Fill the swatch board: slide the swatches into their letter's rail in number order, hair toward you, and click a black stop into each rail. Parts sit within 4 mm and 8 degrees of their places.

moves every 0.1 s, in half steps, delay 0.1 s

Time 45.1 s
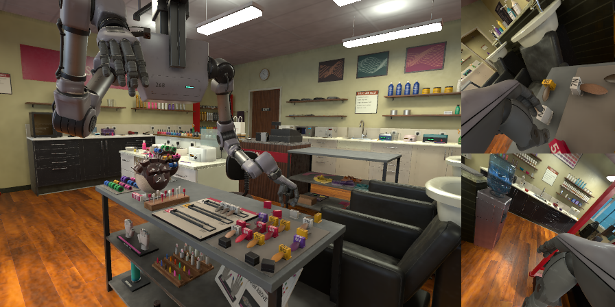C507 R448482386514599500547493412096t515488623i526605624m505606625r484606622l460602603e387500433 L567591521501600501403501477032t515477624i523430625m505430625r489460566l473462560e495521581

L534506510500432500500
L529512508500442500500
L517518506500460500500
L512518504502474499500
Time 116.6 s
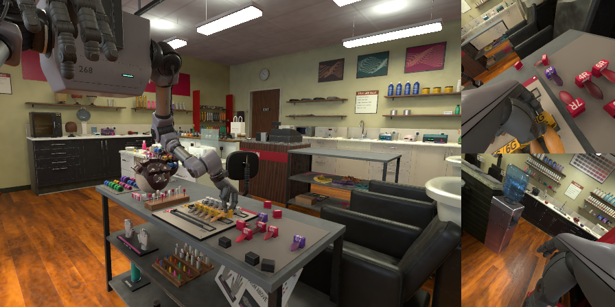C507 R453482330513599504574493433096t515488623i526605624m505606625r484606622l460602603e380500353 L498592502494597477429480433011t515465624i522438625m505440625r488457555l472460550e421512542

L500502500
hold
hold
L499508498501506497500
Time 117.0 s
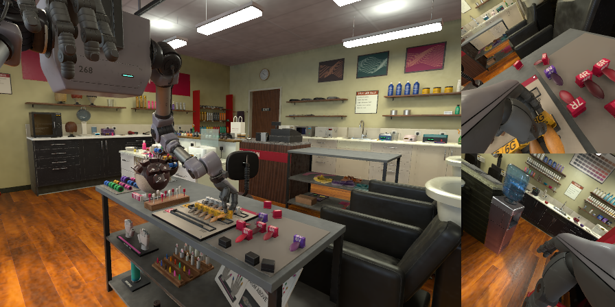C507 R453482330513599504574493433096t515488623i526605624m505606625r484606622l460602603e380500353 L499593503494597477429480433011t515465624i522438625m505440625r488457555l472460550e421513542

L497516497504512494500
L494514502
L498508507504504499500
L500504506514500497500
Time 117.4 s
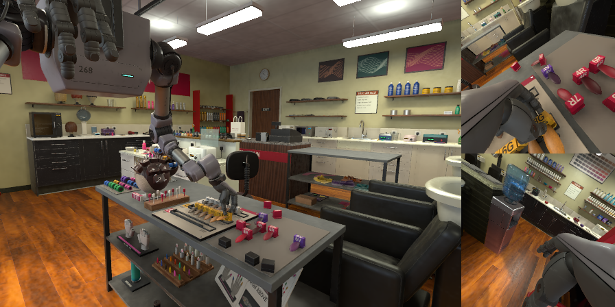C507 R453482330513599504574493433096t515488623i526605624m505606625r484606622l460602603e380500353 L498595502496598479425483436011t515465624i522438625m505440625r488457555l472460550e419513541

L498506494527498492500
L493508488532498489500
L491506488530498490500
L487504499521498494500
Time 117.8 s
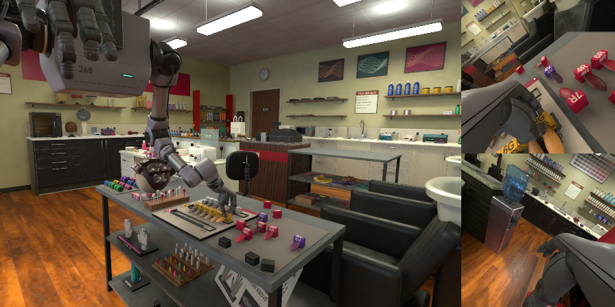C507 R453482330513599504574493433096t515488623i526605624m505606625r484606622l460602603e380500353 L497597502500600495425497434011t515466624i522439625m505440625r488457555l472460550e416517532

L482502509
L477500522
L474500526
L475502523
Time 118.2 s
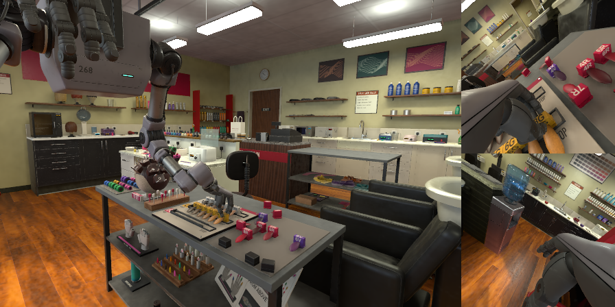C507 R453482330513599504574493433096t515488623i526605624m505606625r484606622l460602603e380500353 L494597504503600504425505434011t515466624i522439625m505440625r488457555l472460550e412518528

L481500518
L491500510
hold
hold
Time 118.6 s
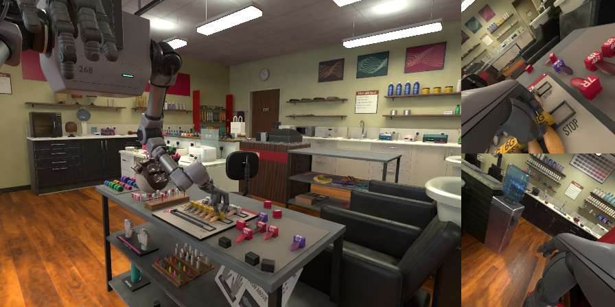C507 R453483330513599504574493433096t515488623i526605624m505606625r484606622l460602603e380500353 L490597508503600504425505434011t514466624i522439625m505440625r488457555l472460550e409515532

Lt502486496i499507498m500507497
L500494500t500495499i500502499m500503499
L500470500t500501500i500499500m500499500
L500448500
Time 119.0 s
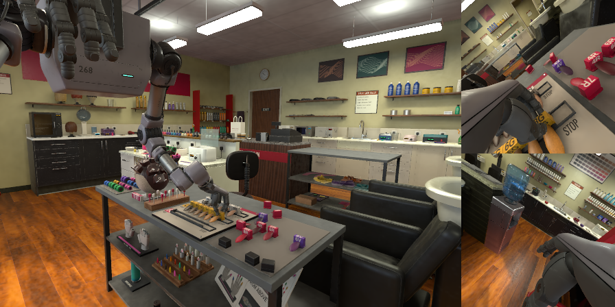C507 R453482330513599504574493433096t515488623i526605624m505606625r484606622l460602603e380500353 L490597508503600504425505434012t515467624i522439625m505440625r488457555l472460550e409515532

L500458500t500501500i500499500m500499500
Lt500505500i500495500m500495500r500502505l500502504
Lt500508500i501492500m500492500r500501505l500501505
Lt501508500i501492500m500491500r500501505l500501506
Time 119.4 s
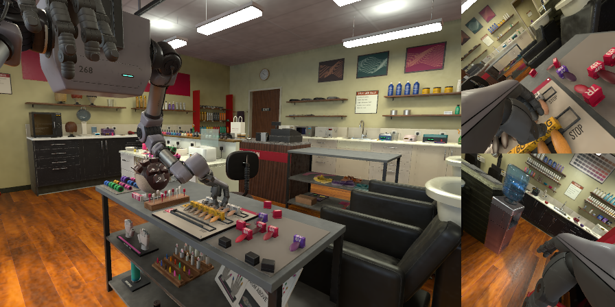C507 R453482330513599504574493433096t515488623i526605624m505606625r484606622l460602603e380500353 L490589508503600504425505434016t514468624i522437625m505438625r488458556l472460551e407513534

L500500500i500495500m500494500r500501506l500501505
Ll500501504 B501502503
Lr500501504 B506506516
Lt500501500 B514512534
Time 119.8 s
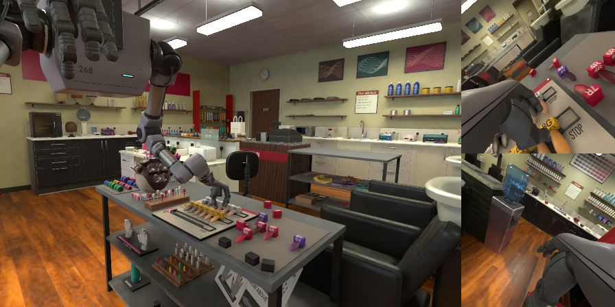C507 R453482330513599504574493433096t515488623i526605624m505606625r484606622l460602603e380500353 L490589508503600504426505433031t515476624i523429625m505430625r489460564l473462558e408513534

Lr500500501 B520517547
B521519550
B517516542
B509509524
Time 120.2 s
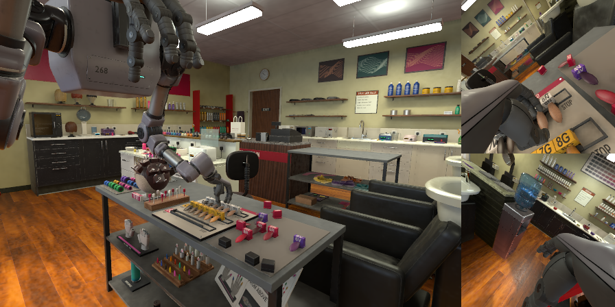C507 R479482339512599506582493443096t515488623i526605624m505606625r484606622l460602603e403500352 L493589520503600504434505425032t515476624i523429625m505429625r489460566l473462559e408513536

hold
hold
hold
hold
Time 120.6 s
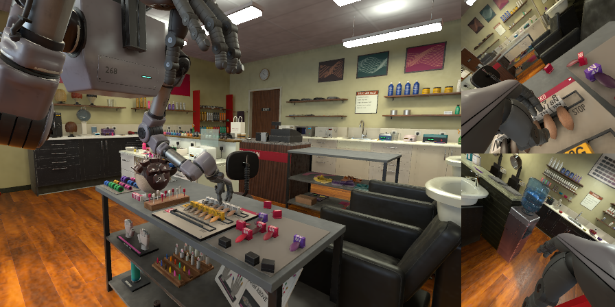C507 R487482342512599506584493446096t515488623i526605624m505606625r484606622l460602603e411500353 L494589524502600505437505422032t515477624i523429625m505429625r489460566l473462559e408513536

hold
hold
L514494507500498500500
L530490516500494500500
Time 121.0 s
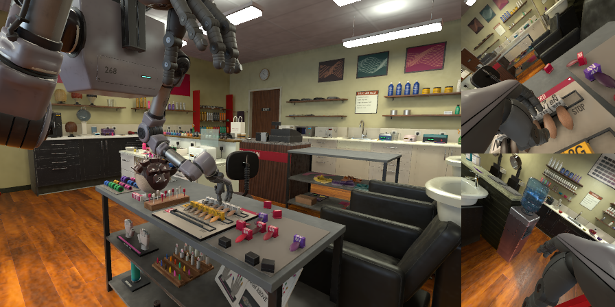C507 R486482342512599506584493446096t515488623i526605624m505606625r484606622l460602603e411500353 L494589524502600505437505422032t515477624i523429625m505429625r489460566l473462559e408513536

L556490532498490501500
L577492543498486501500
L595494551498484501500
L598496552498482501500
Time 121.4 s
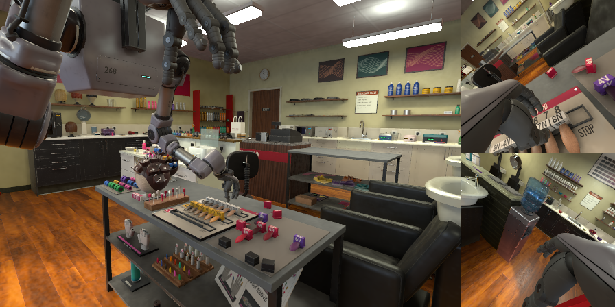C507 R486482342512599506584493446096t515488623i526605624m505606625r484606622l460602603e411500353 L505588530502600504443504418032t515477624i523429625m505429625r489460566l473462559e420514544

L599498555498482501500
L599500555498482501500
L599502554498482501500
L596506552498482501500
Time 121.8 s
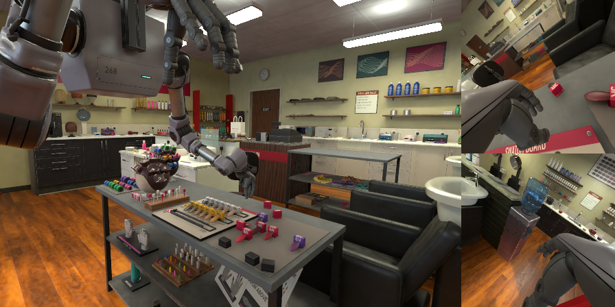C507 R487482343512599506584493446096t515488623i526605624m505606625r484606622l460602603e411500353 L526587542501600502454502411032t515477624i523429625m505429625r489460566l473462559e443513551

L588518549498484501500
L577530543500486500500
L552534527500490500500
L529530514500494500500
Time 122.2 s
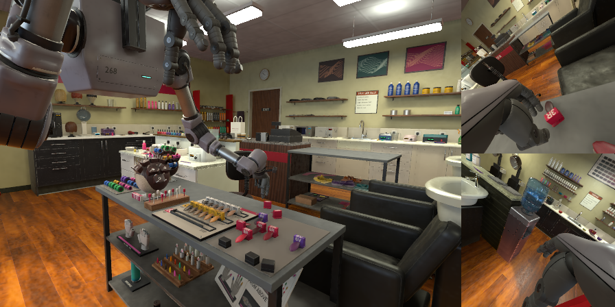C507 R487482343512599506584493446096t515488623i526605624m505606625r484606622l460602603e411500353 L545591553500600500466500406032t515477624i523429625m505429625r489460566l473462559e461514547

L511522506
L503512501
hold
hold
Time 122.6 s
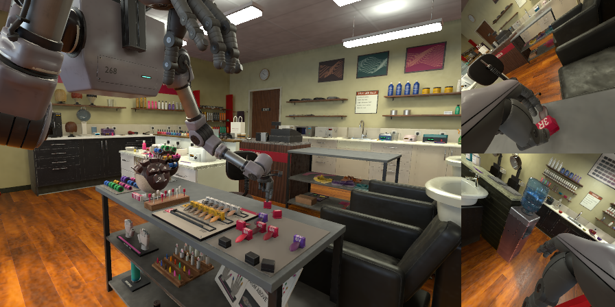C507 R487482342512599506584493446096t515488623i526605624m505606625r484606622l460602603e411500353 L549596555499600500468500405032t515477624i523429625m505429625r489460566l473462559e466515542

hold
L498514501502502499500t500497500i500502500m500504500
L498526501t500495500i500504500m500505500
L497524499m500505500
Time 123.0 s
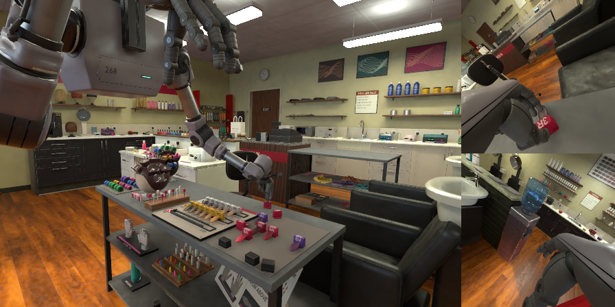C507 R487482343512599506584493446096t515488623i526605624m505606625r484606622l460602603e411500353 L549598555500600501467501405030t515475624i523430625m505431625r489460566l473462559e466516541

L499514498t500496500i500504500m500505500
Lt500496500i500504500m500505500
Lm500505500
Lt500497500i500504500m500505500
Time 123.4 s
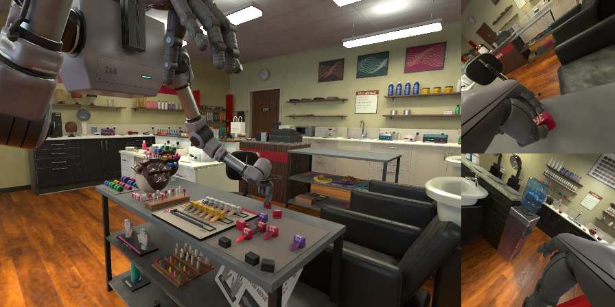C507 R487482342512599506584493446096t515488623i526605624m505606625r484606622l460602603e411500353 L549600555500600501467501405018t515470624i522435625m505438625r489460566l473462559e466517539

Lt500496500i500504500m500505500
Lt500501500i500504500m500501499
L500498500i500504500m500500499
L500486500t500495499i500501500m500503499
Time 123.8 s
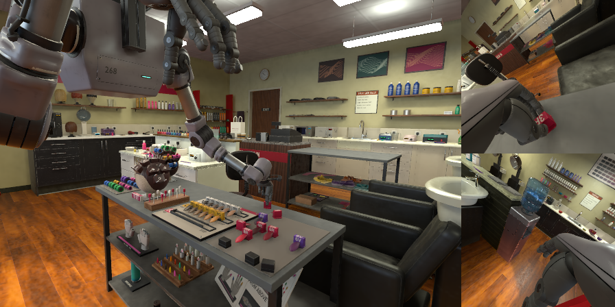C507 R487482342512599506584493446096t515488623i526605624m505606625r484606622l460602603e411500353 L549600555500600501467501405015t515470625i522439625m505440626r489460566l473462559e466517539

L499470498500504500500t501486497i500503499m500507498r500500498l500500499
L500450489503518501500t502479493i500506497m500510496r500500497l500500497
L499442477503532501500t502479493i499509497m500511495
L498448458504550500500i499510497m500512495r500500497
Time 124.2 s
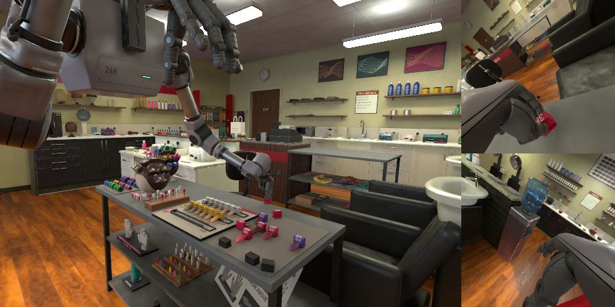C507 R487482342512599506584493446096t515488623i526605624m505606625r484606622l460602603e411500353 L549592553500600502459502409012t516467624i522439625m505441626r489460564l473462557e464515544

L494464446504564500500r500500497l500500498
L490480435504572499500l500500498
L486494432503574497500r500500497l500500498
L481502430503574497500l500499498
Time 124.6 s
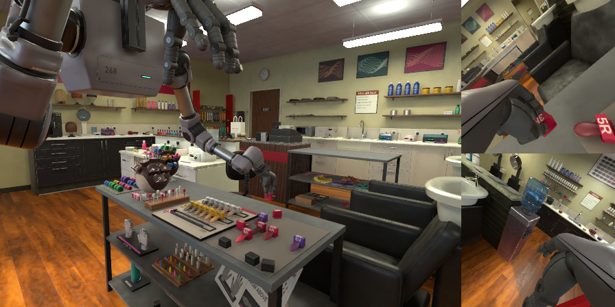C507 R487482342512599506584493446096t515488623i526605624m505606625r484606622l460602603e411500353 L547585541502600505422505437011t516467624i522440625m505442626r489460560l473462555e455512552

L475502426503576497500r500499497l500499498
L469502426502574495500
L465502428502574495500r500499498l500499498
L459502428500576496500
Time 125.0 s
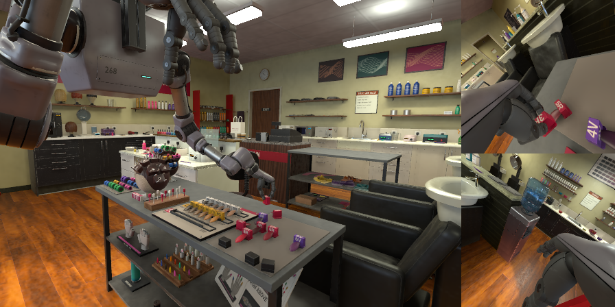C507 R487482342512599506584493446096t515488623i526605624m505606625r484606622l460602603e411500353 L542585525508599506401509488011t516467624i522440625m505442626r488459557l473461553e446511554

L454502428499576496500
L449500432498574494500r500498499l500499499
L444500434498574494500
L438502436499574496500
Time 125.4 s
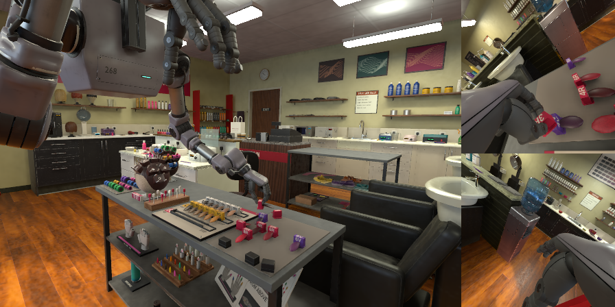C507 R487482342512599506584493446096t515488623i526605624m505606625r484606622l460602603e411500353 L532585510514599501411512543011t516467624i522440625m505442626r488458556l472460551e439509556

L437502443499574496500
L433502445496576495500
L430502453495574498500
L429500455495574498500
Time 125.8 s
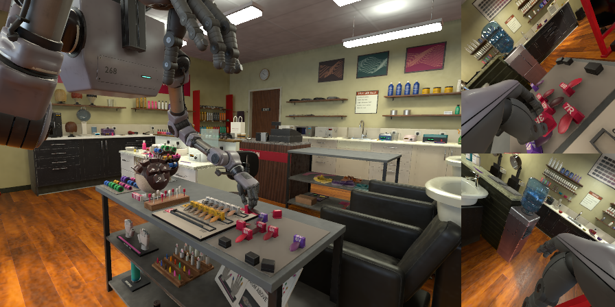C507 R487482342512599506584493446096t515488623i526605624m505606625r484606622l460602603e411500353 L518586498516598492446515583011t516467624i522440625m505442626r488457556l472460551e437506560

L428500460495576498500
L427500467494576500500
L426498471492576501500
L430498476492574501500
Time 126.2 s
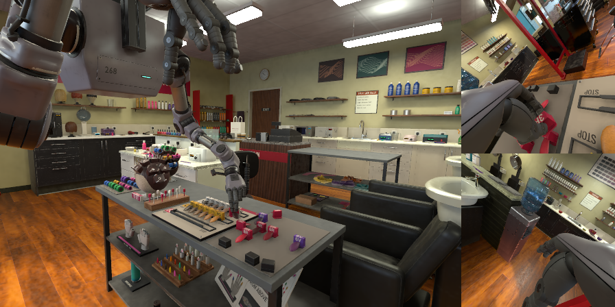C507 R487482342512599506584493446096t515488623i526605624m505606625r484606622l460602603e411500353 L502586489510598482499519598011t516467624i522440625m505442626r488457556l472460551e443502564

L432500480494576500500
L437502486494574502500
L442506490495568504500
L455516496495558504500
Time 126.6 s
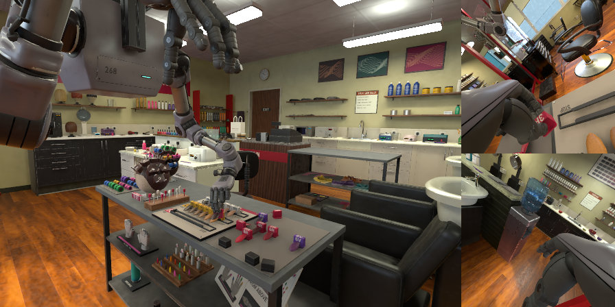C507 R487482342512599506584493446096t515488623i526605624m505606625r484606622l460602603e411500353 L487586485499597474549523584011t516467624i522440625m505442626r488457556l472460551e445506560

L467526498497544503500
L482530498499526503500
L493528498501510502500
L498520501
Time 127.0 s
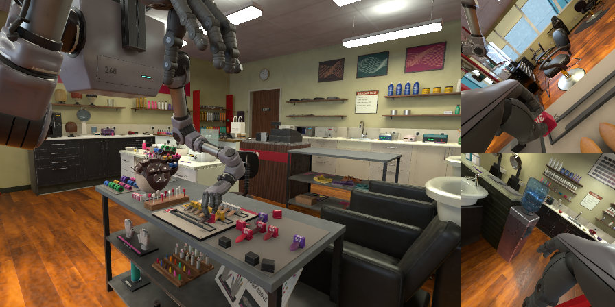C507 R487482342512599506584493446096t515488623i526605624m505606625r484606622l460602603e411500353 L481591485491596474570525567011t516467624i522440625m505442626r488457556l472460551e444514550

L500510500
L500504500t501481494m500512494
hold
hold
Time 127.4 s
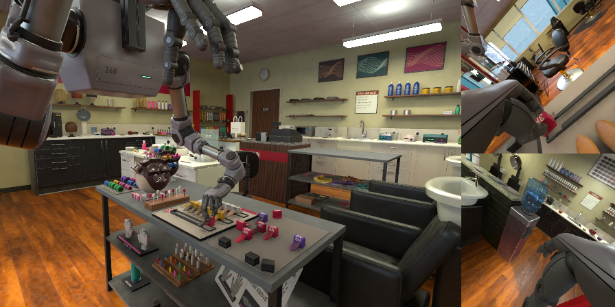C507 R487482342512599506584493446096t515488623i526605624m505606625r484606622l460602603e411500353 L480593485491596474570525567011t515467624i522440625m505442626r488457556l472460551e444516548

hold
hold
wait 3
L499510503495512493500
L498518505491520488500
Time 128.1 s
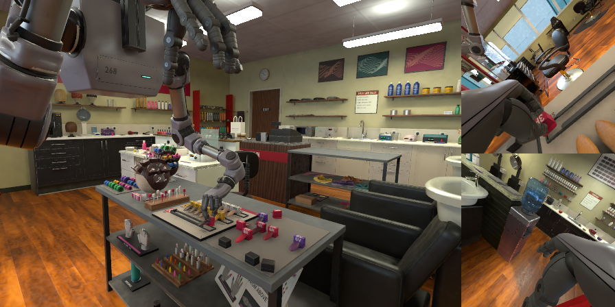C507 R487482342512599506584493446096t515488623i526605624m505606625r484606622l460602603e411500353 L480593485491596474571525566011t515467625i522440625m505442625r488457556l472460551e444516548

L497514508493514492500
L500506511499504496500
L500504504514500497500
L497506493528498493500
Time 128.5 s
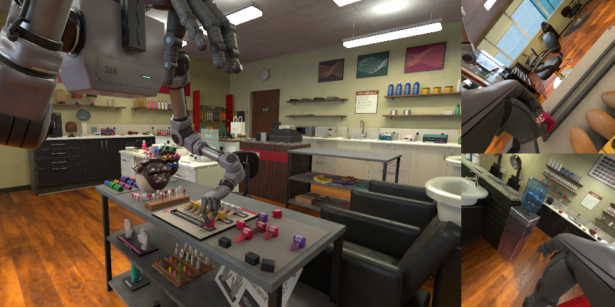C507 R487482342512599506584493446096t515488623i526605624m505606625r484606622l460602603e411500353 L480596487494596472577522559011t515467625i522440625m505442625r488457556l472460551e444516547

L495506487532498489500
L492506490530498490500
L487504501521498494500
L482502514
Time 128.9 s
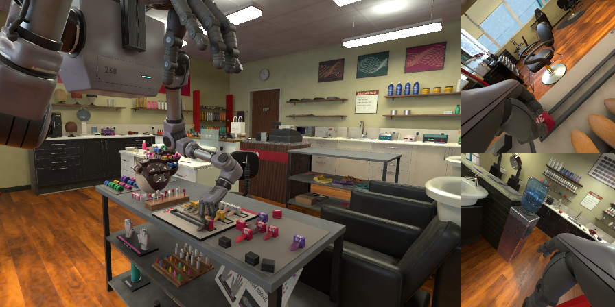C507 R487482342512599506584493446096t515488623i526605624m505606625r484606622l460602603e411500353 L479597485500600493577505563011t515468625i522440625m505442625r488457556l472460551e436520538

L477502522
L474502526
L477500522
L479500519
